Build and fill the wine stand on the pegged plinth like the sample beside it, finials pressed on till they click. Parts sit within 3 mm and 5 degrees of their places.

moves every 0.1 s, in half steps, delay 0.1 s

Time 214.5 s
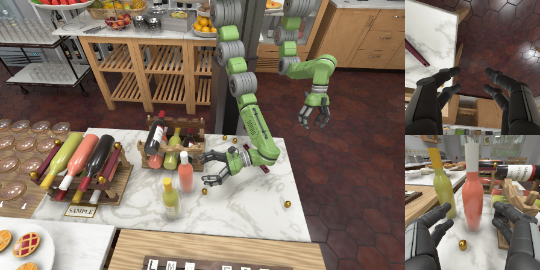C547 R501667364404525488487500599078t518453647i518547647m482547647r482453646e542618439 L624658419503592461599503514044t518530646i518470646m482470647r482531647e618636512

hold
R499498504
hold
R497498505
R484502502
R465506501498498500500
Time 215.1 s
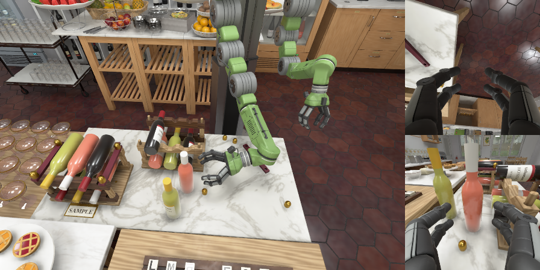C547 R500667365404525488487500599078t518453647i518547647m482547647r482453646e541618440 L624658418503592461599503514044t518530646i518470646m482470647r482531647e618636512

R448510497
R437512497
R443510496500500502500
R454510497t500503500i500497500m500498500r500503501
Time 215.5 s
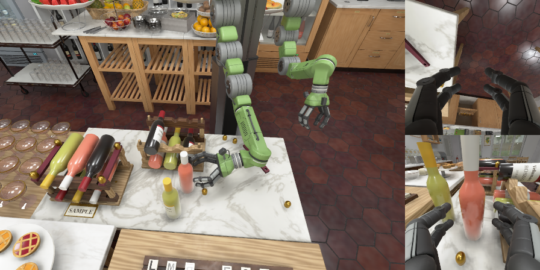C547 R492669364404525487487500599078t518453647i518547647m482547647r482453646e537620440 L624658419503592461599503514044t518530646i518470646m482470647r482531647e618636512

R471506499t500505500i500495500m500496500r500506501
R484502502r500505500
R492500502t500505500i500495500m500495500r500505500
Rt500501500i500499500m500499500r500501500
